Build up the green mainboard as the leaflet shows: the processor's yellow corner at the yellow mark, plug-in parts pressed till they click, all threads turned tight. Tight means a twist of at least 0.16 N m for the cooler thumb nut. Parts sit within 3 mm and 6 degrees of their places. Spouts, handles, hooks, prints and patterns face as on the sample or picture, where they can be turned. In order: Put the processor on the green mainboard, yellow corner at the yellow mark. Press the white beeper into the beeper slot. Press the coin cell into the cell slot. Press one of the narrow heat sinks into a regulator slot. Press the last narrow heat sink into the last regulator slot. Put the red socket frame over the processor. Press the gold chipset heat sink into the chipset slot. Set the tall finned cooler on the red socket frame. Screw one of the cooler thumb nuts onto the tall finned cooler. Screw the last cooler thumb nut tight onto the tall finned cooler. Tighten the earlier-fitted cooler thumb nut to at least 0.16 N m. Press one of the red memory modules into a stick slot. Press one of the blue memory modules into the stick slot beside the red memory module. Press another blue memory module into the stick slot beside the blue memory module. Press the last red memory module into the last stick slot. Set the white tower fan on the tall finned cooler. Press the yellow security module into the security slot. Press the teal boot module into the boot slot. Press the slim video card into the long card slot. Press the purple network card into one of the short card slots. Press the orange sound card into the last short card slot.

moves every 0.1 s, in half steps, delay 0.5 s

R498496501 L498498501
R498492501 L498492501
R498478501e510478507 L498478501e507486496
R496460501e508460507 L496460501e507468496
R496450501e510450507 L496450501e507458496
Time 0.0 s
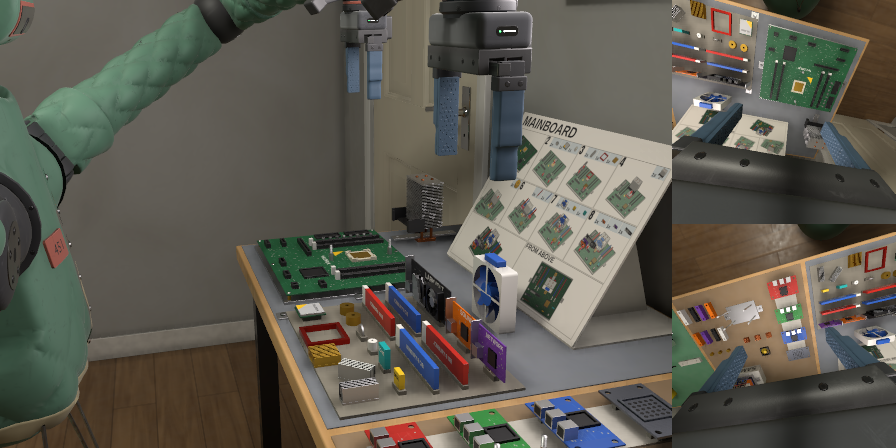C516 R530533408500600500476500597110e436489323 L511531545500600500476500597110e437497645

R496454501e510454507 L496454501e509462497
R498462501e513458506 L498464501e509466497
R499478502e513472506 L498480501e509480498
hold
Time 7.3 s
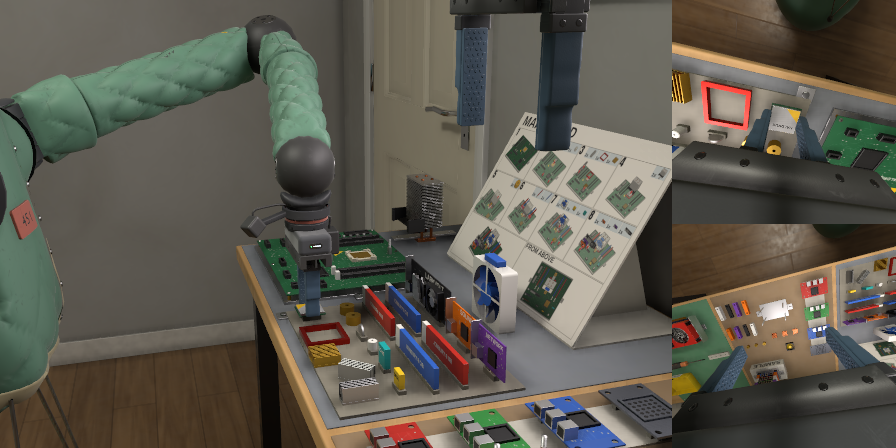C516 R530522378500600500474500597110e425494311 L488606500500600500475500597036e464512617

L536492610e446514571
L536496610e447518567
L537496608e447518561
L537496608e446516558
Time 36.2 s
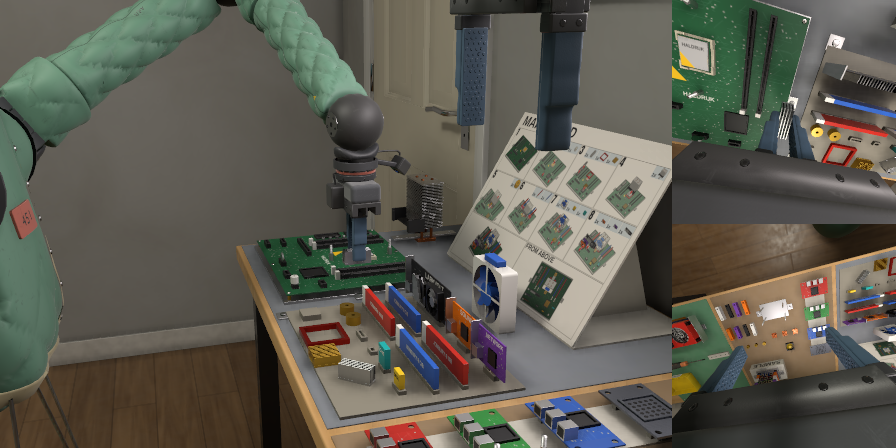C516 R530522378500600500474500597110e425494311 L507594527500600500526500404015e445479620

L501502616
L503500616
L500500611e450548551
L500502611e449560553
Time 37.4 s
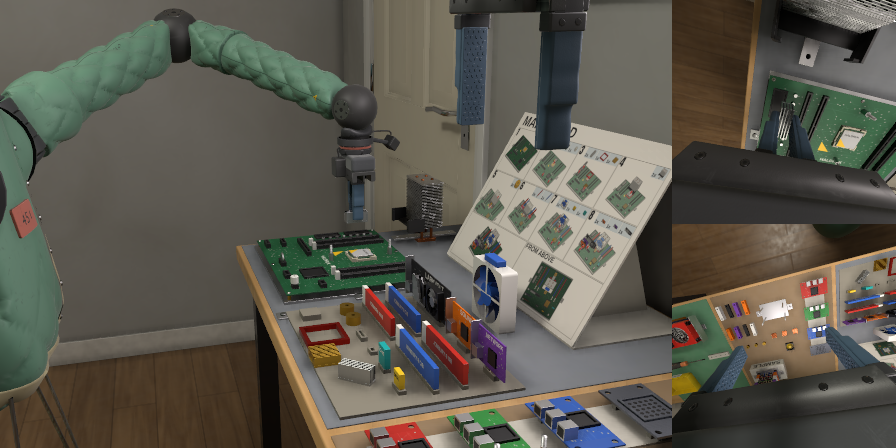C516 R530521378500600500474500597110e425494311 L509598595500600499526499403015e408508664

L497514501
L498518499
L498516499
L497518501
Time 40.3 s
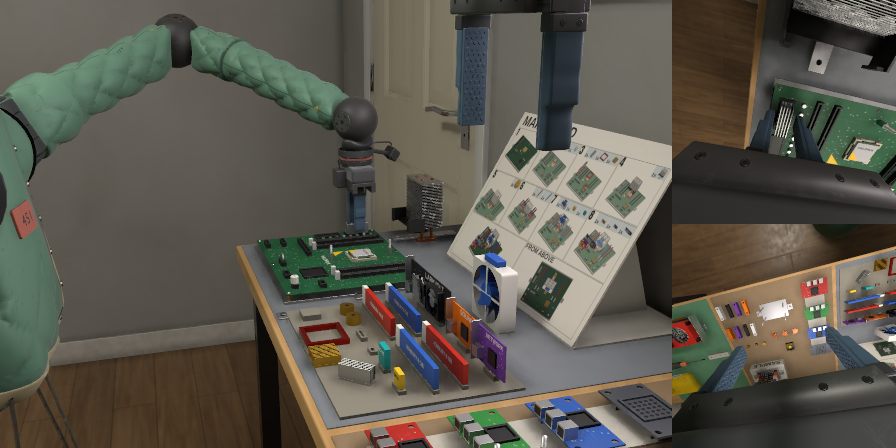C516 R530522378500600500474500597110e425494311 L509602597500600500526500403028e408510665

L494490393500514500500e568480452
L495498391498516499500e573484450
L494502393498516499500e574488446
L492506393500518500500e575492442
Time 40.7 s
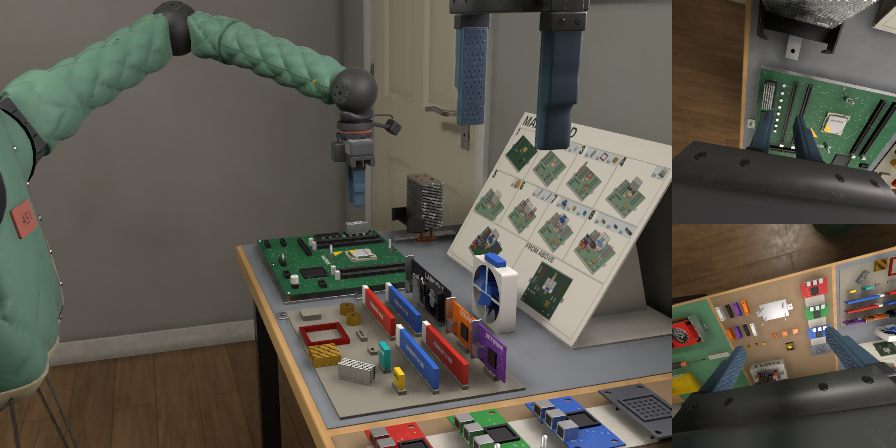C516 R530521377500600500474500597110e425494311 L509588587501600500522500402028e410503661

L494506395500518500500e574494438
L496504394498518499500e573496435
L494504393498518499500e574496431
L493506391500518500500e576500428
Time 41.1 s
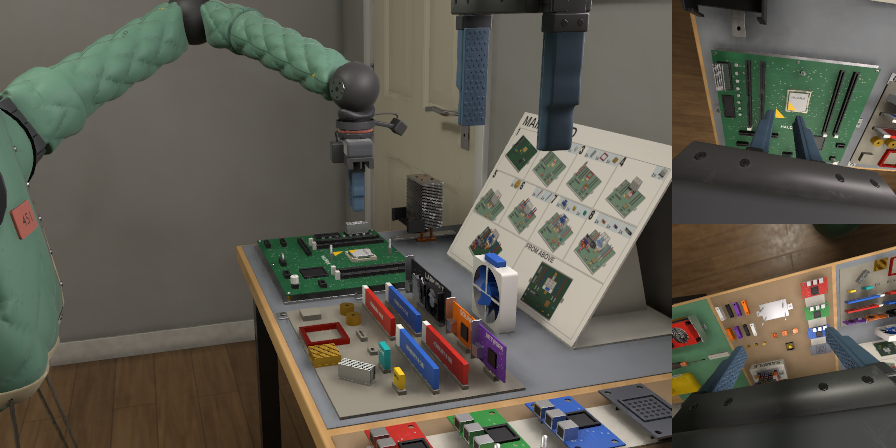C516 R530522378500600500474500597110e425494311 L508585564500600500511500401028e422497652

L495506391500520500500e575502423
L494506393498520499500e569504421
L494504393498518499500e566504418
L494506393498518499500e567510414
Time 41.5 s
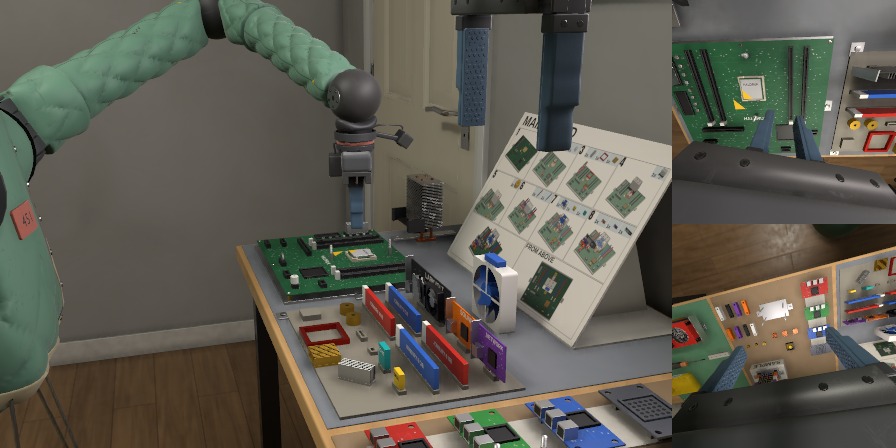C516 R530522377500600500474500597110e425494311 L507587541500600500499500400028e436494640

L494506395500518500500e563510413
L494504395500518500500e560510410
L494504393498518499500e557512407
L495504391498518499500
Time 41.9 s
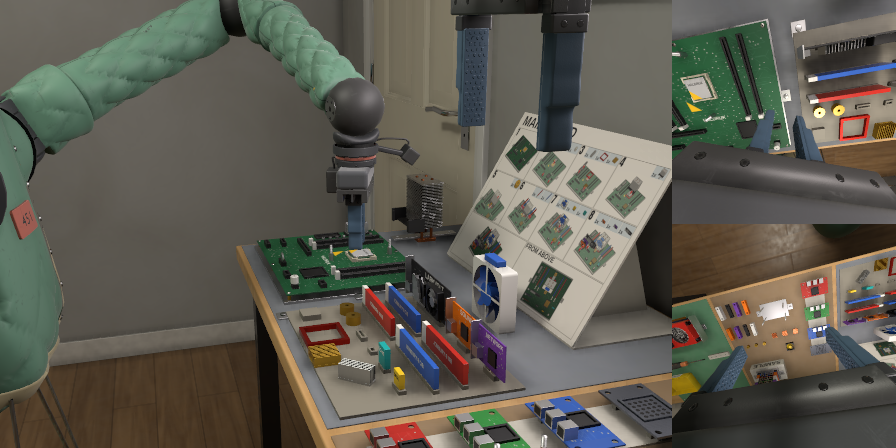C516 R530522377500600500474500597110e425494311 L507588518500600501485501401028e450493624

L494506393498516499500
L495506391500514500500
L494506395500514500500
L494508393498514499500e537520396
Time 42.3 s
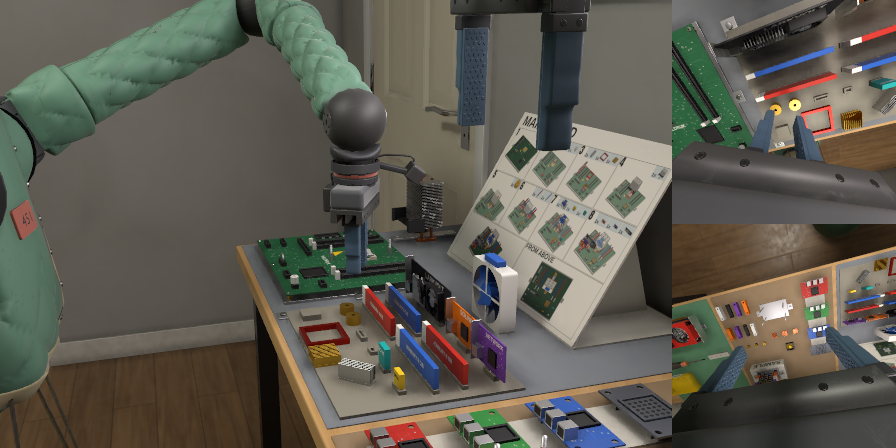C516 R530522377500600500474500597110e425493312 L506590496500600501472501404028e462493607

L494512400498512499500e533524402
L495522425499508497500
L495530456498506499500
L499522483
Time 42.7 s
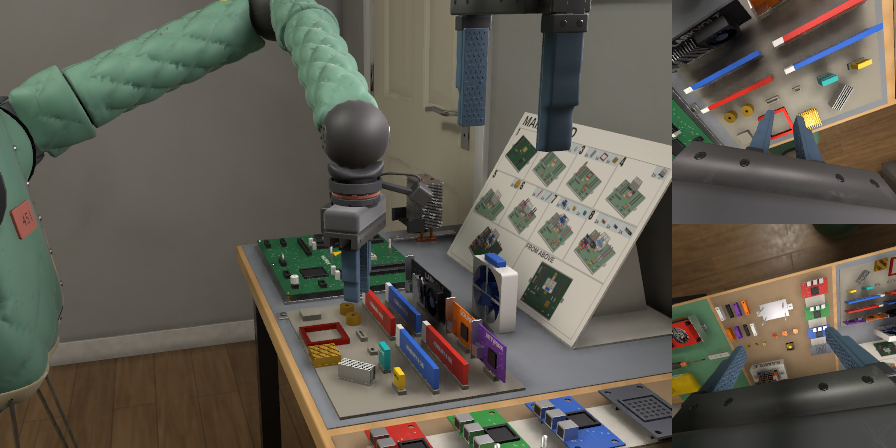C516 R530522377500600500474500597110e425493312 L505592473500600500460500408028e472495587

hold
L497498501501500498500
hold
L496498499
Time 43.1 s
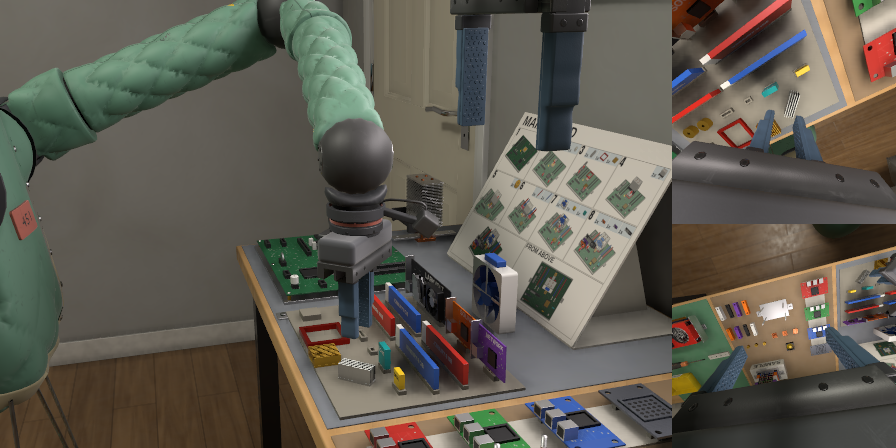C516 R530522377500600500474500597110e425493312 L504595452500600500453500412028e478498569

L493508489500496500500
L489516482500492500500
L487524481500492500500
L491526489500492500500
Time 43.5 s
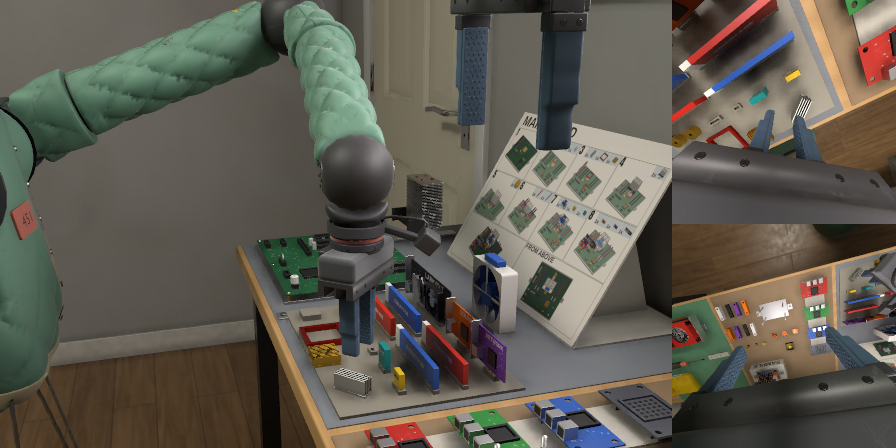C516 R530522378500600500474500597110e425493312 L505598450500600500452500413028e479500566

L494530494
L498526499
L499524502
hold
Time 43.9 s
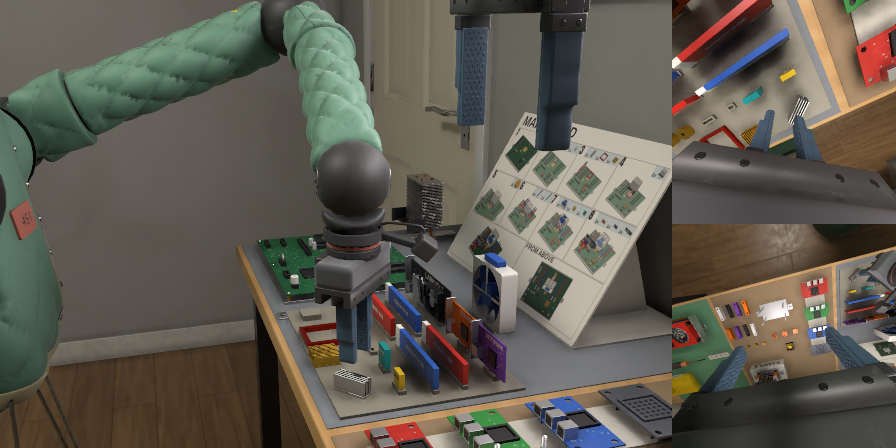C516 R530522377500600500474500597110e425493312 L504600447500600500454500411028e480501564

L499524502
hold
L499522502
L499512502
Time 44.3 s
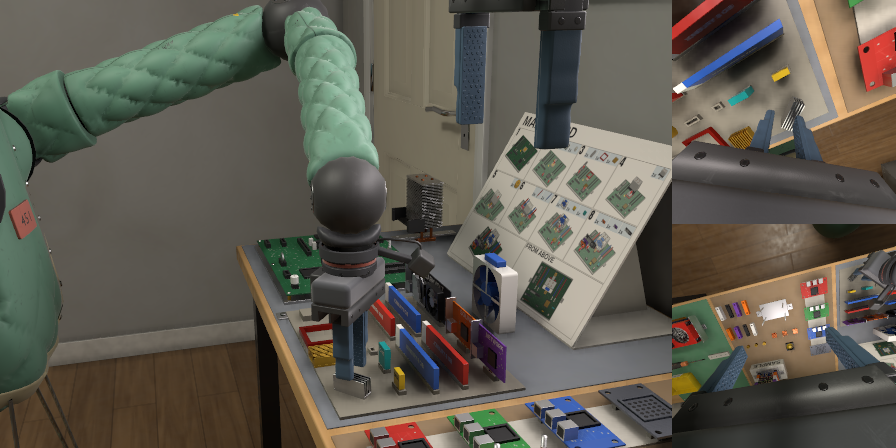C516 R530521378500600500474500597110e425493312 L502604445500600500457500410028e481503562

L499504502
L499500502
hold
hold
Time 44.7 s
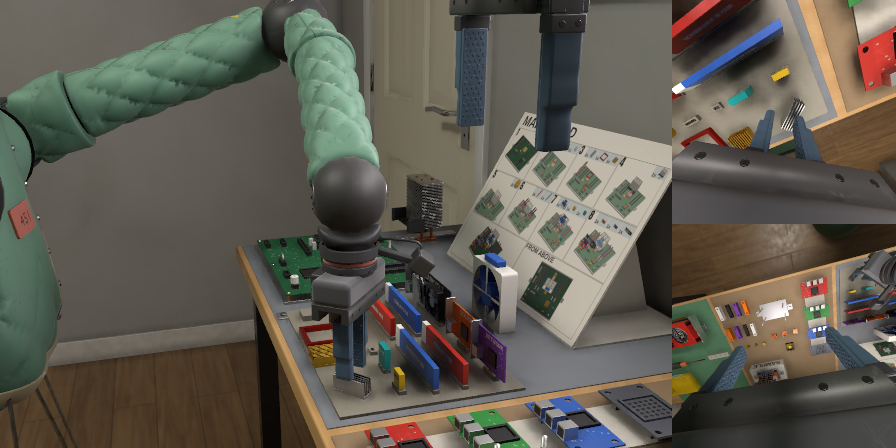C516 R530522378500600500474500597110e426493312 L502604445500600499457499410028e481503562

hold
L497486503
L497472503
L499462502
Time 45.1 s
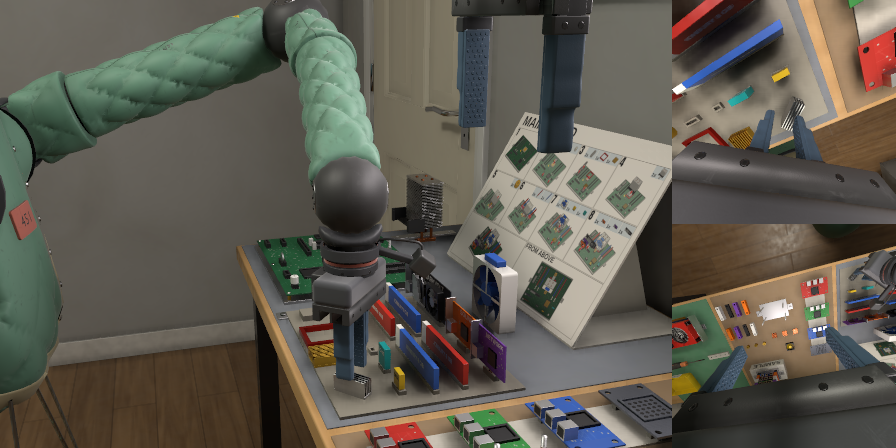C516 R530522377500600500474500597110e426493312 L503604445500600500457500410028e481503562

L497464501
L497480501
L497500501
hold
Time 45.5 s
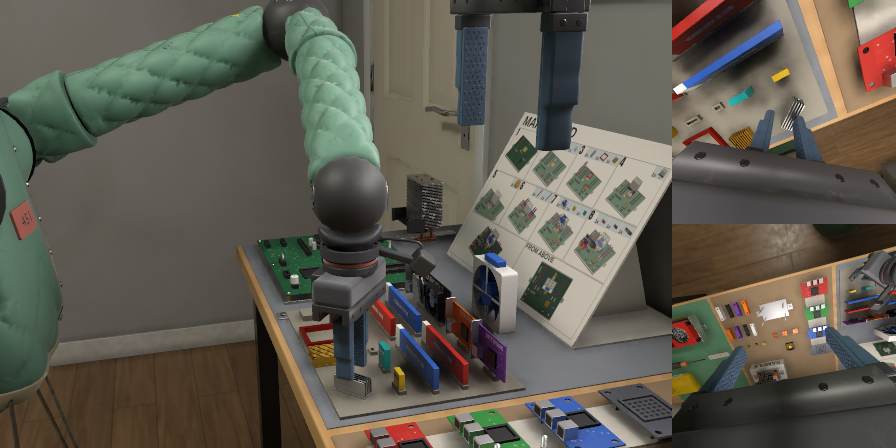C516 R530522377500600500474500597110e425493312 L503603445500600500457500410028e481502562

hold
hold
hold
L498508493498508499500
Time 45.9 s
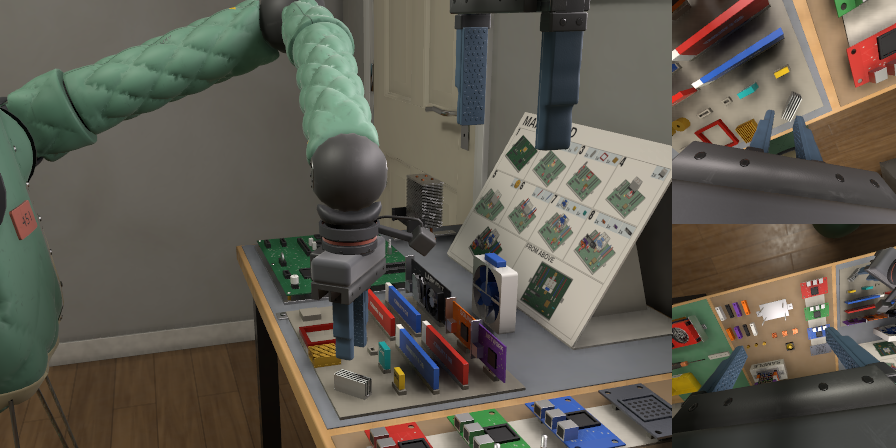C516 R530521378500600500474500597110e425493312 L503597446500600500457500410028e480499563

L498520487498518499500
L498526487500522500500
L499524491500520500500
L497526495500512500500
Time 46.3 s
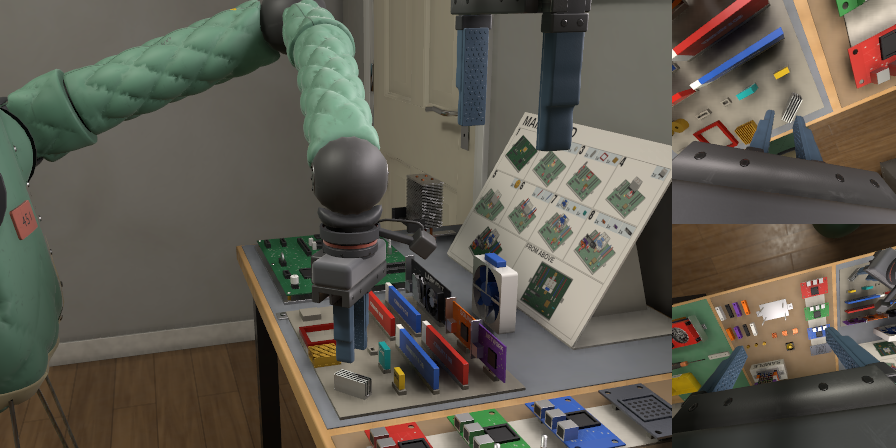C516 R530522377500600500474500597110e425493312 L503598446500600500457500410028e480500562

L497528497500506500500e509520480
L498516499e505514483
Le505512491
hold
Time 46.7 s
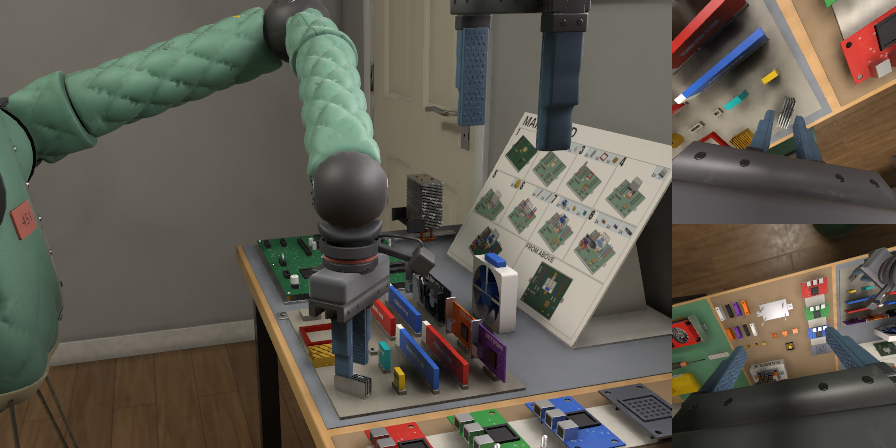C516 R530522377500600500474500597110e425493312 L503602443500600500447500415028e481503561

hold
L497498501501500498472
hold
hold
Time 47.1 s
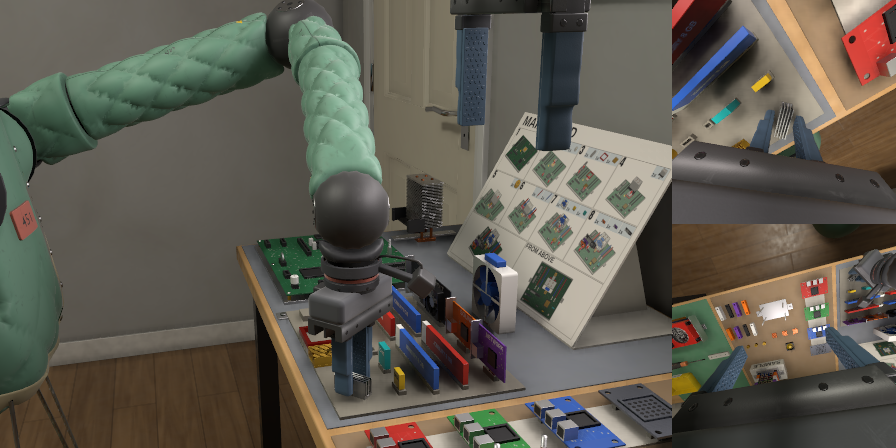C516 R530522377500600500474500597110e425493312 L503607442500600500443500418028e482506558

hold
L497494501
L496478505
L498464514500498500500
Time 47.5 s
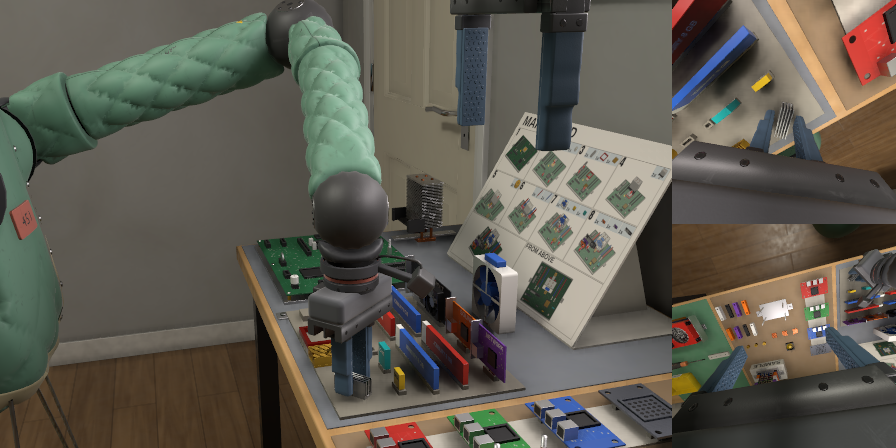C516 R530522378500600500474500597110e425493312 L503607442500600500443500418026e482506559

L496466545500494500500
L493476580499490502500
L492484603497488501500
L492486611500486500500
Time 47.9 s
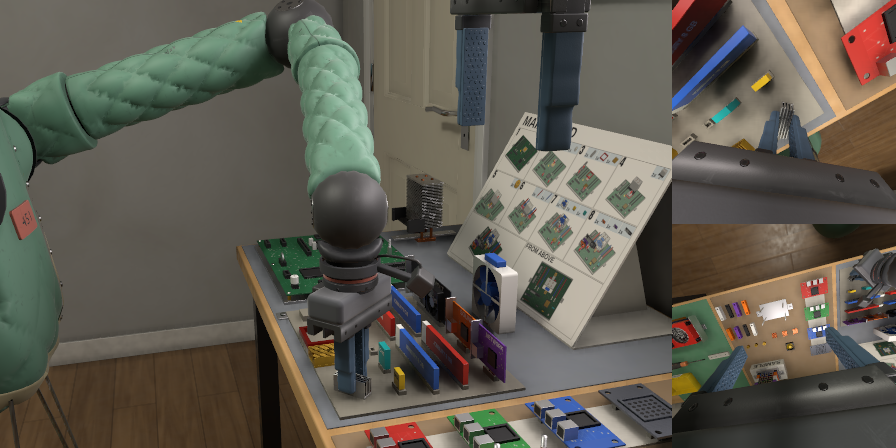C516 R530522377500600500474500597110e425493312 L503607442500600500443501418015e482505558

L491488608500484500500e473488586
L490490610502482501500e468488586
L492490611502482501500e465494590
L493488613502482501500e461494590
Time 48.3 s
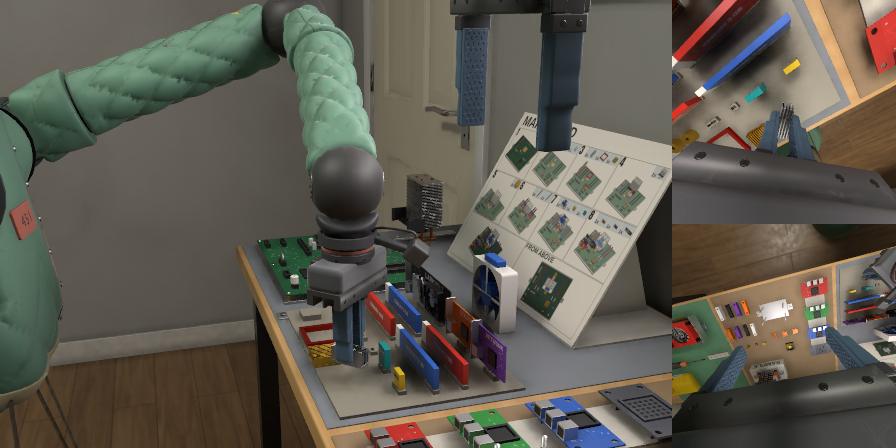C516 R530522377500600500474500597110e425493312 L502601454500600500447500415015e480502567

L491488613500480500500e455492589
L491490613500480500500
L491490613500480500500
L493488609500478500500
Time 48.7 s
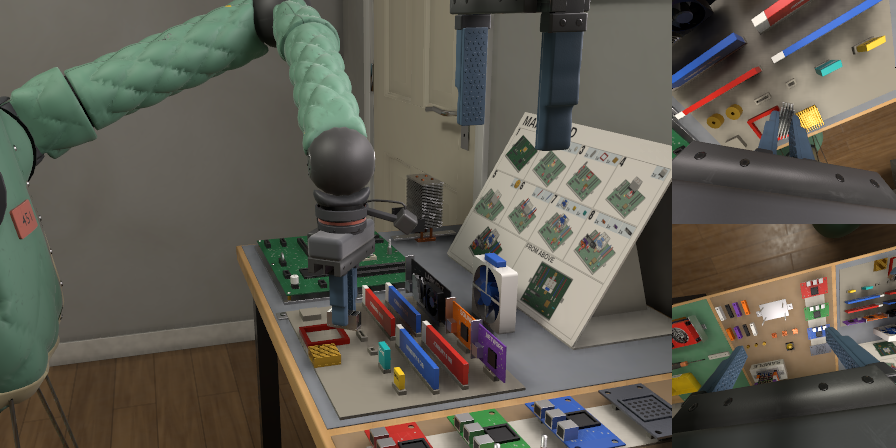C516 R530522377500600500474500597110e425493312 L501600476500600500458500409015e473498588

L493488609502478501500e446500577
L491490608502480501500e443500574
L492488611500478500500e436502576
L491490608500478500500e435508572
